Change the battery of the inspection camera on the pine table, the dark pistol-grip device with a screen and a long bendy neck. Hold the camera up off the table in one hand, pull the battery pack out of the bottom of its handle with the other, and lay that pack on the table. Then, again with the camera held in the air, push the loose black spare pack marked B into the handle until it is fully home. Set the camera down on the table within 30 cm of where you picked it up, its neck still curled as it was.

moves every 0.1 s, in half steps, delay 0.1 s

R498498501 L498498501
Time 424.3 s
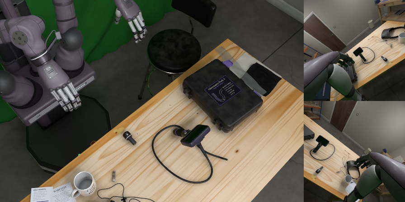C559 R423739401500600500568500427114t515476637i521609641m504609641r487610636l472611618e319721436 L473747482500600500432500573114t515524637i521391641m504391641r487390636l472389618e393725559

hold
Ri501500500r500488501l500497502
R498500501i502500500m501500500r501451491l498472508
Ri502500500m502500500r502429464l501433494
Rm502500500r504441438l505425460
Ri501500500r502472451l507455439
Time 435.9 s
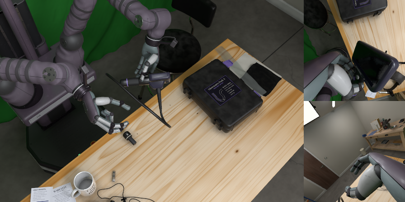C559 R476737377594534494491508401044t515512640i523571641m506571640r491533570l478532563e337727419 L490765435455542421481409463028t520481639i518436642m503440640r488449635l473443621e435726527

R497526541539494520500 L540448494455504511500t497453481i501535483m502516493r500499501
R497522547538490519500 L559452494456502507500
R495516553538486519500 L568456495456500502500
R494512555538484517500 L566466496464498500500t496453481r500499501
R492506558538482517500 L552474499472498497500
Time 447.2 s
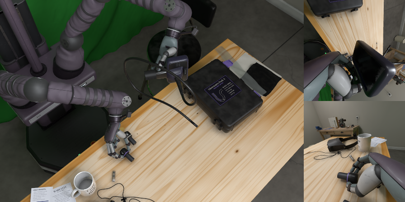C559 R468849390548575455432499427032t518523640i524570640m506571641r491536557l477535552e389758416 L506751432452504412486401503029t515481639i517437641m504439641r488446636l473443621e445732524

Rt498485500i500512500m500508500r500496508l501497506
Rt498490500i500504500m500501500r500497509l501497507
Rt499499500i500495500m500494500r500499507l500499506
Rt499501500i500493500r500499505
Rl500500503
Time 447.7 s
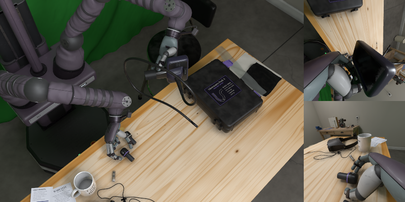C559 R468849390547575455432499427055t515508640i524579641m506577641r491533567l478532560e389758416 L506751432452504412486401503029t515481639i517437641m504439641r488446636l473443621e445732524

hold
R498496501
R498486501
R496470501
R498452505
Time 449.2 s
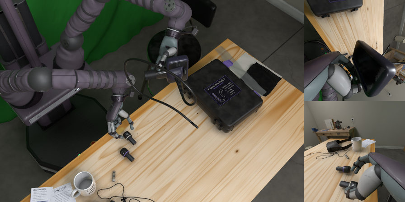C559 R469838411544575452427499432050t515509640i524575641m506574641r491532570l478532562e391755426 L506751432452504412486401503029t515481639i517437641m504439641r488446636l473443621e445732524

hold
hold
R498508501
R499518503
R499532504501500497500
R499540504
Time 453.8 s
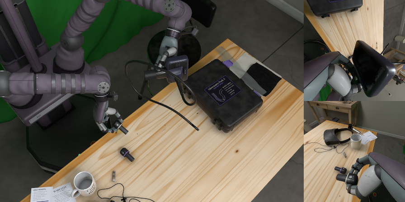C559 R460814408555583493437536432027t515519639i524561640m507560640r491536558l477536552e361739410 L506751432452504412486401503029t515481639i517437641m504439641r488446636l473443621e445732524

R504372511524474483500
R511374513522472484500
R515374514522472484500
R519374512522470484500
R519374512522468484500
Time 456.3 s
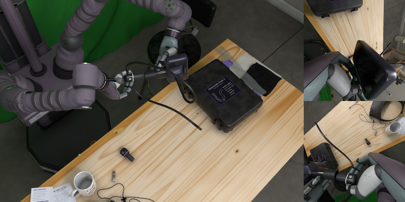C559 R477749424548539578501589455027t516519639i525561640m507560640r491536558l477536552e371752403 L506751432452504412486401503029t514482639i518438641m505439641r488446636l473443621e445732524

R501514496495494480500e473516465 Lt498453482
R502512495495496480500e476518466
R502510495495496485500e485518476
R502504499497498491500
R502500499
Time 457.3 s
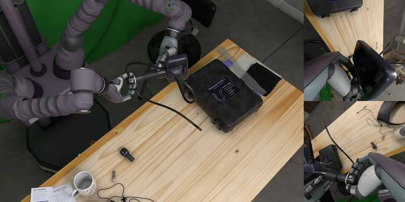C559 R479752422551535579514587452027t516519639i525561640m507560640r491536558l477536552e366755397 L506751432452504412486401503029t514482639i518438641m505440641r488446636l473443621e445732524

R503502508501508491500
R502502506502506493500
R502500506502506495500
hold
R498500501501502497500
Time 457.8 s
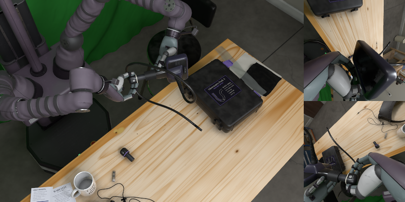C559 R481752424556532577516586452027t516519639i525561640m507560640r491536558l477536552e363755395 L506751432452504412486401503029t514482639i518438641m505440641r488446636l473443621e445732524

hold
R496498499 Lt499453482i500533484
hold
Rt505542485i496478491m498479490
R499498504501502497500t505544483i495477490m498478489 Li497533483m500516492
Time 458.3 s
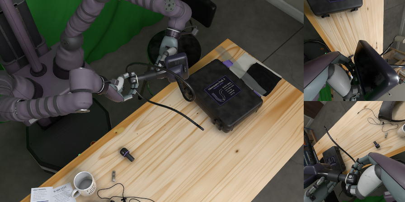C559 R481752424557531576516586453027t516519639i525561640m507560640r491536558l477536552e362755394 L506751432452504412486401503029t514483639i523439641m506440641r488445636l473443621e445732524

R502500506502504495500t504545482i495476490 Lt502452482r500504498
R510500509503506490500 Lt504453482i497533483m499518492r499497501
R514502510503508490500 Li501532484m500518491r499496502
R523500511
R527498510501504496500 Lm501519491r500500501
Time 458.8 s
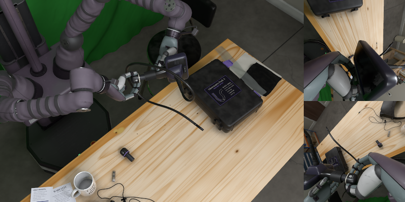C559 R483753425561527575518587453026t517519639i523562641m506560640r491536558l477536552e361755393 L506751432452504412487401503029t512482639i517438641m504439641r488451633l473443621e445732524

R530498508 Li503531485
R529500509
R526500508 Lt501453482i504531486r500496502
R524500509
R521500505
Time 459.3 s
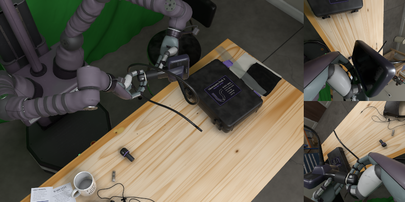C559 R490753426562527574519586453026t515519639i523561640m505560640r491536558l477536552e367756396 L508752433453504412486401503028t516481639i514437641m504439640r488451634l473443621e446732524

R515498507 Lt498454482r499500500
Lt504452480m501516493r500501500
hold
Lr500498501
hold
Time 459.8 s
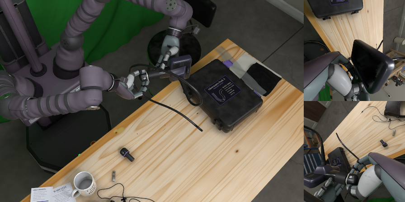C559 R491752426562527574519586453026t515518639i522561640m505559639r491536558l477536552e369756397 L508752434454504411485401503027t521480639i515436641m504439640r488451634l473443621e446732524

hold
R500502506
R496502506t504546482 Lt499455481r500501499
R486502503
R479500501
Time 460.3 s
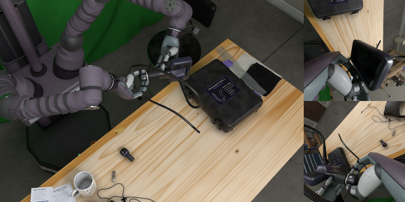C559 R491752426562527574519586453026t515518639i522561640m505559639r491536558l477536552e369756397 L508752433453505412485401502027t522479639i515436641m504439640r488449635l473443621e446732524

R477500500 Lr500502499
R478500499
R484502501
R487502500 Lr500499501
hold
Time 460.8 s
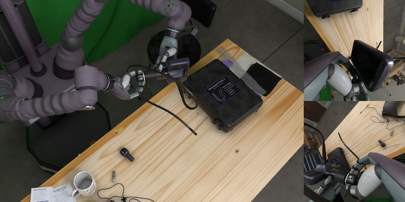C559 R487752426562526574519586453026t516518639i523560640m506559640r491536558l477536552e365756395 L506751432452505412485401503027t521479639i514436641m503439640r488451634l473443621e445731524

hold
hold
R494502502504500501500 Lm501517493r500498501
R494504502511500502500
R496506501523498505500
R496506501532498508500
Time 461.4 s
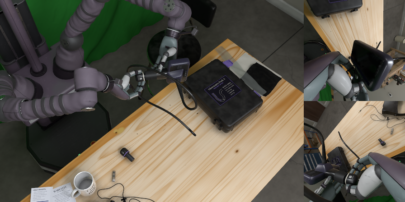C559 R487752426562524574518588457026t516518639i523560640m506559640r491536558l477536552e364756394 L506751432452504412485401503027t521479639i514436641m503439640r488450634l473443621e445731524

R499508503539498508500 Lt501455481r500499500
R499508503539500508500e519550476
R497506503532500506500t502546482i497477490e518550479
R497504503525500504500t501536489i498483493m500484493 Lr500502500
Rt500513498i499494498m500494498
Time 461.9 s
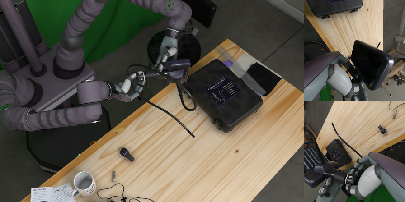C559 R488752426561508579513597480026t516518639i523560640m506559640r491536558l477536552e367764390 L506752433452505412485401503027t521479639i514436641m503439640r488450634l473443621e445731524

R497502503t500499500i499501500m500501500
Rt500498499i499504500m500503500 Lr500495502
Rt500497499i500506500m500506500 Lr499493503
Rt499496499i501509500m500510500r500498505l500498504 Lr500496501
Rt499499500m500508501r500498506l501496507 Lr500504498
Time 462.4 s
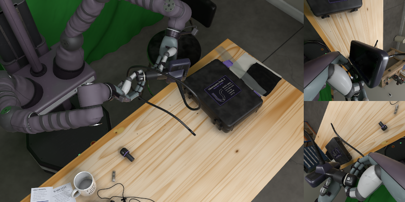C559 R488753427561504579513598485037t517511639i523565640m506563639r491536558l477536552e368767389 L506751432452504412486401503026t523478639i513435641m503439640r487446636l473443621e445732524

Rt498502500r500498506l500497508
Rt498504500r500499506l500499506 Lt497457482i506534485r501505498
Rt498505500r500498506l500499504 Lr500499501
R494500500t498506500
R482500498t498507500
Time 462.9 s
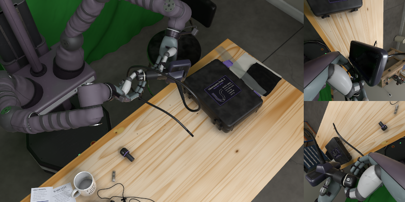C559 R488753427561504579513598485045t516510640i523570640m506569640r491533568l478532562e368767389 L506751432452504412486401503026t524478639i513435641m502439640r488451634l473443621e445732524

R468500494t498502500i500496500m500495500r500500501 Lt496457482r500498501
R452498491t499500500
R445496489i500496501m500495500
R455494492501498502500i500496501m500495500
R472494497i500495500m500495500
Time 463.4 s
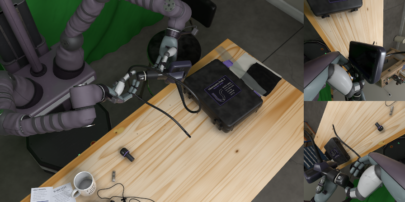C559 R481753425561505579513598484039t515511640i524566641m506564640r491532570l478531562e362767386 L506751432452504412486401503025t526477638i513435641m502440640r488448636l473443621e445732524

R485492501499496503500i500494500m500495500 Lt493458482i506535484r500501499
R492492503499496503500i500494500m500495500
R494492502499496503500i500495500m500495500 Lt491458482
R496492501499496503500i500494500m500495500 Lr500502499
R495492504i500494500m500495500
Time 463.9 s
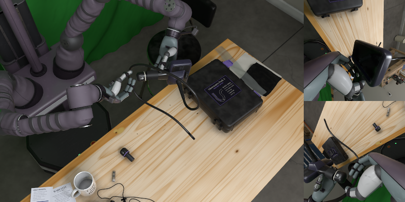C559 R478752425559506580511598484029t515512640i524557641m506556641r491532570l478531562e361766386 L506751432452504412486401503026t525478639i521434642m504440641r488449635l473443621e445732524

R497492503498496501500t500506499i500498499m500498499
R495492504499496503500t501522496i498492496m500492496r500500498l500501498 Lr500499501
R494492502t503537490i497485492m499485491r500500496l500500497
R496492501499498503500t504544484i496480490m499480489l500500497
R494494502499498503500t503531487i497485493r500501496l500501497e516508503 Lt498456482r500498501
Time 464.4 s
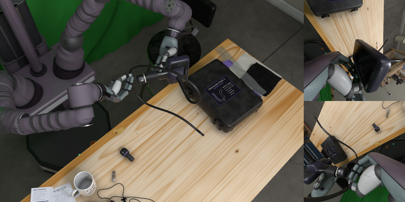C559 R478751425557508582509598484000t516537635i522545637m505542634r491532567l478532560e362765387 L506751432452504412486401503027t520478639i521434642m504438641r488450635l473443621e445732524

R494494502t503527488m500491496r500501496l500501497e518512502
Rt499491505i500506503m501514508r500499505l500500504e516516499
R496496501500498500500t499490505i500505502l500499505
R496496501t499491505i500504502 Lt500456482m501518492r500501499
Ri500501501
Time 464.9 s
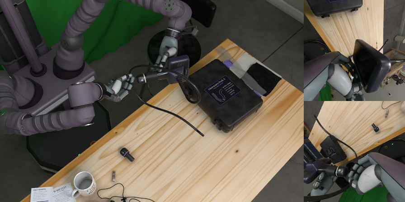C559 R478750426556509582509598484000t516535638i524551640m506548639r491532570l478532562e365767388 L506751432452504412486401503027t520479639i521434642m504438641r488448636l473443621e445732524

Rt499498501
Lt500456482i497536482r500502499
hold
R499500498t499499500
R501500496 Lt500456482r500499501
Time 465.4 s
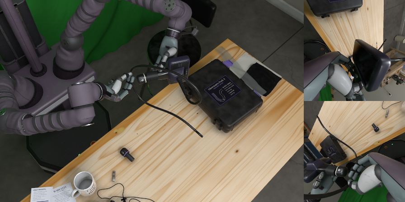C559 R478750426556509583509598484004t515532640i524551641m506552640r491532570l478532563e365767388 L506751432452504412486401503027t522478639i521434642m504439641r488450634l473443621e445732524

R506502492
R509502490t499500500
R513502495t500501500 Li498537482r500498500
R518502502
R519502506 Lm501516492r500500499
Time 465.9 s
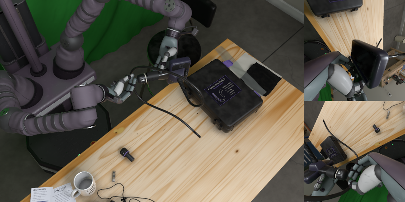C559 R480750424555509583509598484004t514532640i524551641m506552640r491532570l478532563e368767389 L506751432452504412486401503026t526478639i521435642m504440641r488448635l473443621e445732524

R522502507 Lr501504498
R520502508
R517502507i501504501
R513500506i501506502 Lt492457482m499514493r500501500
Ri502509504
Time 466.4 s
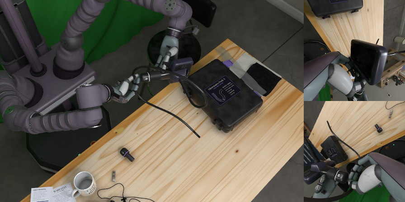C559 R484751425555509583508598484001t515533640i522545637m506552640r491532570l478532563e372768391 L508751433453504412486401503025t529478638i521434642m506440641r489452633l473443621e445732524

Ri503511505
Ri503512506 Lt491458483m500514494r499498501
Ri504513506
R501498504i504514506 Lt490458483i498538481r499497501
R499498503i504514506
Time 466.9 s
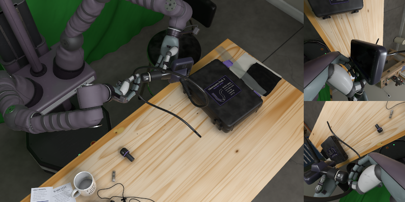C559 R484751425556509583508598484001t515533640i522546638m506552640r491532570l478532563e372768391 L508751433454504411486401503025t529477638i521434642m505441640r488450634l473443621e446732524

R492498501i504515506
R483496500i502506502 Li501537482m501515493r501502500
R472492493i498494497
R468490492i498491497
R468492492500502500500t500494500i498499497m500505500 Lt489459483r499497501
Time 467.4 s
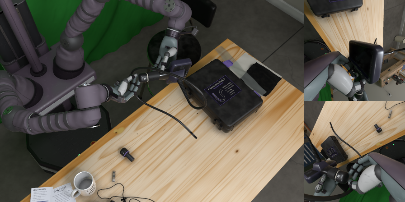C559 R482751425556509583509598484006t515533640i525556642m506552640r491532570l478532563e370768390 L506751432452504412486401503024t529477638i517434642m503441640r488451634l473443621e445732524

R473494495499508498500t500492500i499504499m500507500
R478494497501516497500m500506500
R483498500501526496500 Lt489458483i502536483r500501499
R487498500502534495500
R491500503502540495500
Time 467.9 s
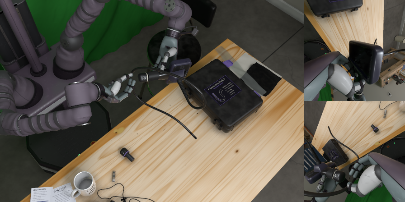C559 R478750423565508576508598483018t515525640i524558641m506559640r491532570l478532563e362767386 L506751432452504412486401503025t527477638i516434642m503441641r488449635l473443621e445732524

R493500505502542495500 Lt489459483m502516492r501502499
R493502505502542495500
R493502505502540495500
R495502504502540495500
R496500506502540493500
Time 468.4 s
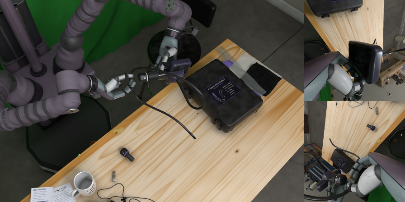C559 R479750423585503552507598483018t515525640i524558641m506559640r491532570l478532563e349760384 L506751432452504412486401503025t526477638i515434642m503440641r489451633l473443621e445732524

R496500506501534496500 Lt488459483r500501500
R495500504501526496500
hold
R496498501 Lr499498501
R498498501500502500500
